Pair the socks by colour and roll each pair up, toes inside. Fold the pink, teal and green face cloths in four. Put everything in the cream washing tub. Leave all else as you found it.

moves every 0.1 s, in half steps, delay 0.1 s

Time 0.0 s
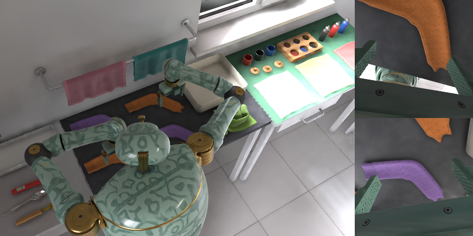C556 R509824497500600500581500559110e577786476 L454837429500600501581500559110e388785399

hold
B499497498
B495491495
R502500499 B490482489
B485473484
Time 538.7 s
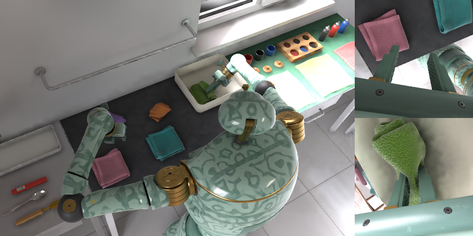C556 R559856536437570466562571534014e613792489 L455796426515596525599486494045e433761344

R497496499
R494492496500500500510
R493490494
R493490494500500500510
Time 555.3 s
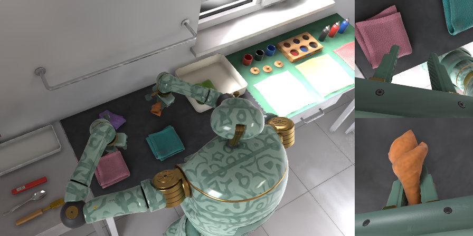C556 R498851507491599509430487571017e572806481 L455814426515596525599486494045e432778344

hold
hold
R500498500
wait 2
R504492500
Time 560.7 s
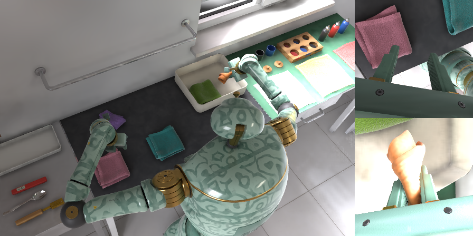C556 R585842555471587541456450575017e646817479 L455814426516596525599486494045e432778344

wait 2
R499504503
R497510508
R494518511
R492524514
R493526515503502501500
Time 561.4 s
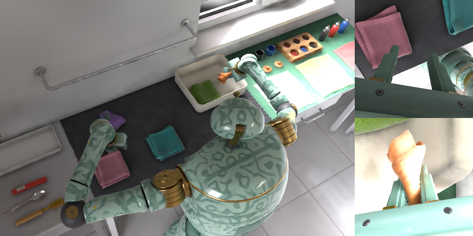C556 R585845556471587541456450575017e644817479 L455814426515596525599486494045e432778344

R491524516
R490522519
R489518521
R489520521
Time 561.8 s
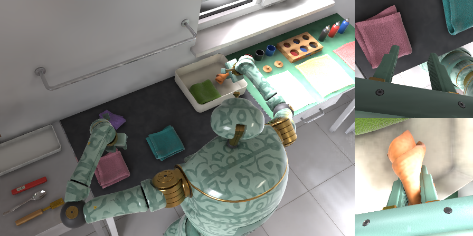C556 R583850560471586542457450575017e641819480 L455814426515596525599486494045e432778344

R489518521
R487516522
R486514525
R488514524
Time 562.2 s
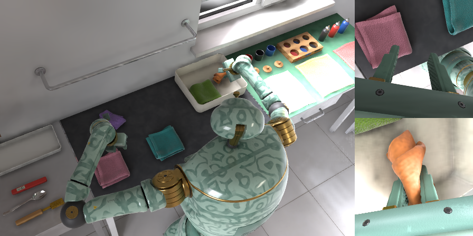C556 R580854565471586541456450575017e635820482 L455814426515596525599486494045e432778344

R486512525
R487510527
R487508527
R487508527
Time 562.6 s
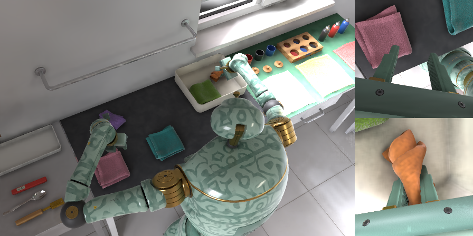C556 R577857570471586541456450575017e629819485 L455814426515596525599486494045e432778344

R486508525
R489506521
R491504516
hold
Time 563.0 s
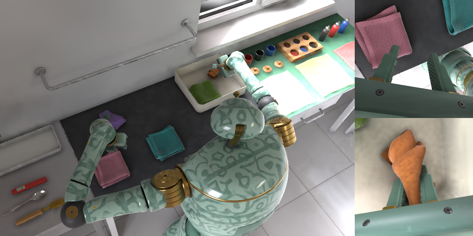C556 R574859575471586541456450574017e623816488 L455814426515596525599486494045e432778344

hold
hold
R499496503500500500509
R496494506500500500518
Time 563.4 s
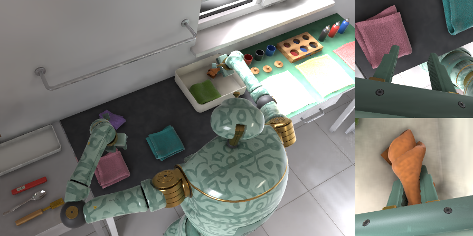C556 R574859576472586542456449574017e622816488 L455814426515596525599486494045e432778344

R494494507
R497494508500500500508
R497494508
R496494506500500500509
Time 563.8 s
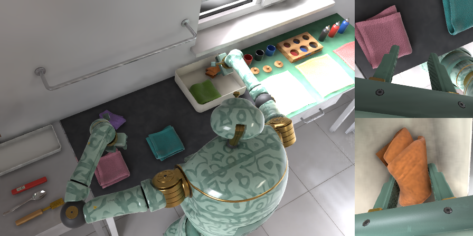C556 R573858578471586542456450574043e620814489 L455814426515596525599486494045e432778344

R496494506
R496492506
R500492500
R505490492500500500504
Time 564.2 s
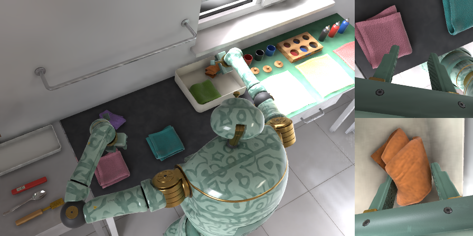C556 R572856580472586542456450574052e618813490 L455814426515596525599486494045e432778344

R511486485
R514482482
R517476476
R515470473
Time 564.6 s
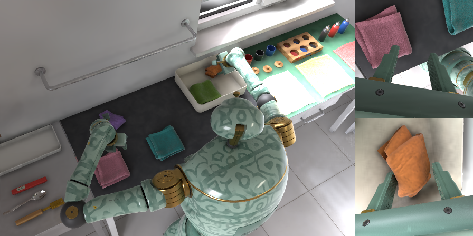C556 R574854576472586542456450574056e622814489 L455814426516596525599486494045e432778344

R519460471
R520452469500500500503
R520446469e531498492
R519442471e526494496
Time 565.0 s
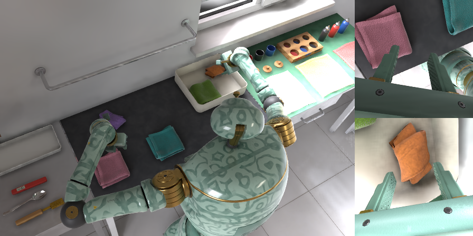C556 R578845570472586542456449574059e630815487 L455814426516596525599486494045e432778344

R513462482
hold
hold
hold
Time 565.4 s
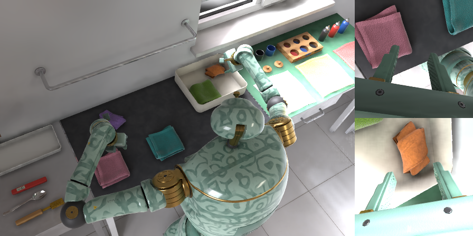C556 R580839567472586542456450574059e633815486 L455814426516596525599486494045e432778344

hold
R501498497
hold
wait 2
R500494494497504499500
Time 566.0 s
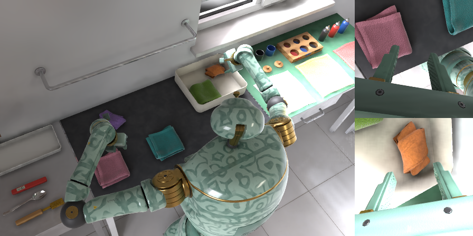C556 R580839567472586542456450575059e634815486 L455814426515596525599486494045e432778344

R497488486495508498500
R494478474490512497500
R493470464486516497500
R491462454481522496500
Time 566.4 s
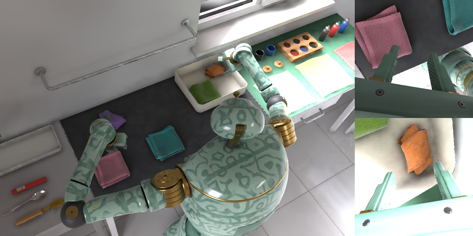C556 R579836563475589539461454580059e633814487 L455814426515596525599486494045e432778344

R488458447479526495500
R484460442477528496500
R478466438478528498503
R470476432480528499500
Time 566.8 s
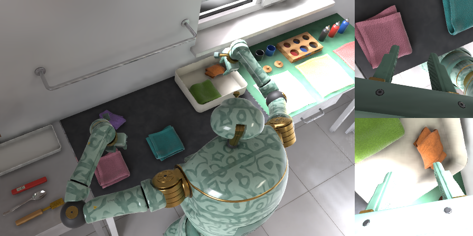C556 R576828553484594529476467591059e632809490 L455814426515596525599486494045e432778344

R463486424483530500500
R455494421485532501500
R449500417485532501500
R446504416485532501500e483480513
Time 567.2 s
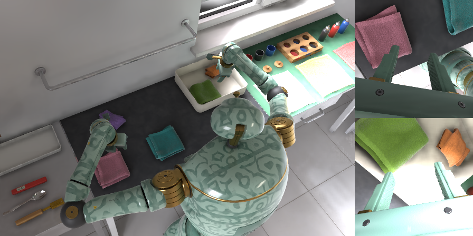C556 R568825537490597522497477597062e631804493 L455814426515596525599486494045e432778344

R446504416486534503500e479482512
R446504414486534503500e475480514
R447504413486532503503e472476515
R446504414486532503500e466478513
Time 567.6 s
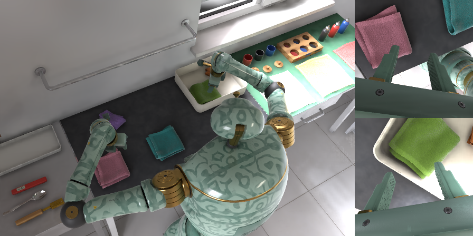C556 R557826520493599516520486597062e627800496 L455814426515596525599486494045e432778344

R446502414486532503500e459480511
R446502416486534503500
R446506416486534503500
R445514418486532503500
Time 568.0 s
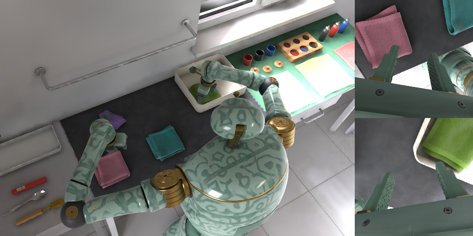C556 R546827503495599509544494590065e620795498 L455814426515596525599486494045e432778344

R447522424488530502500e448508498
R449532428489530504500e450520493
R449540429489532504500e451528489
R449546434491532504500e451532484
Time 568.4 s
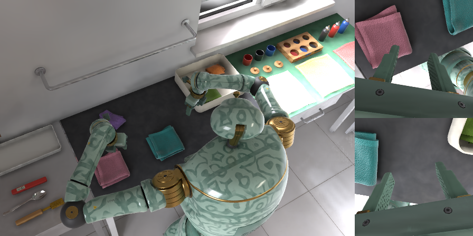C556 R534832487494600502563502578065e609795498 L455814426516596525599486494045e432778344

R450550436492530501500e449536479
R450552436493530503500
R452550437493530503500
R457546444493526503500
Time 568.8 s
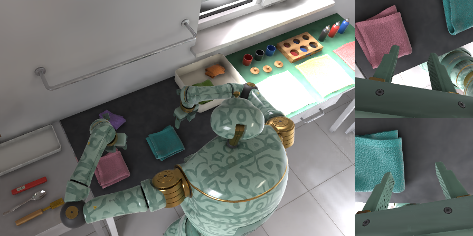C556 R524843474493600498579507562065e598802494 L455814426515596525599486494045e432778344

R462538452493522503500
R471528464494516502500
R483518477496512501500
R491508488e494516490
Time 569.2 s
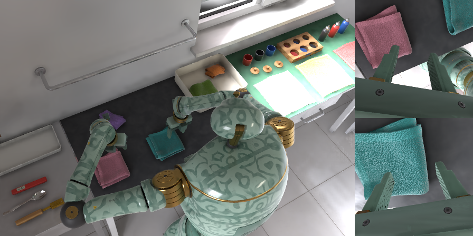C556 R516851465492600495587510549065e590808490 L455814426515596525599486494045e432778344

Re500512494
hold
hold
hold
hold
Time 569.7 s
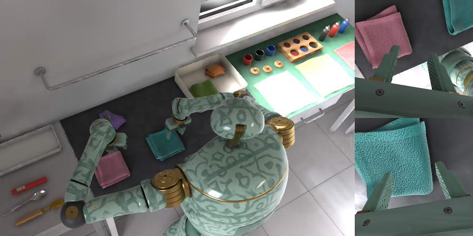C556 R516851464491599495587510548065e589810488 L455814426515596525599486494045e432778344

R500506500
R499512498
R499520498
R499526498501500502500
R499528498
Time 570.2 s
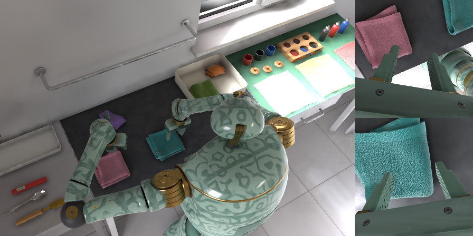C556 R515854464491599495587510548065e590811488 L455814426516596525599486494045e432778344

R497526499
R497522499
R497516499
R500508500
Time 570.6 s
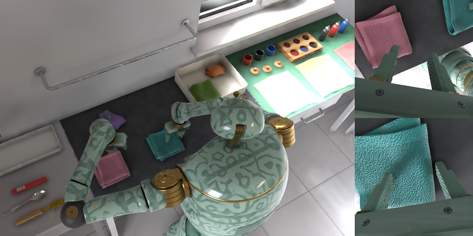C556 R515859464491599495587511548065e590815486 L455814426515596525599486494045e432778344

hold
hold
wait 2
R500504500
hold
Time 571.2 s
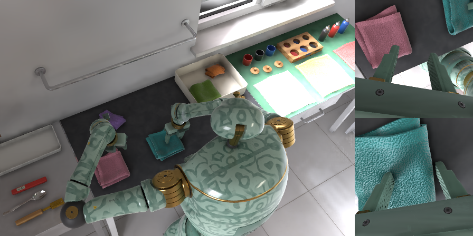C556 R515860464490599495587511548065e590816485 L455814426516596525599486494045e432778344

R499504498
hold
R500504500
hold
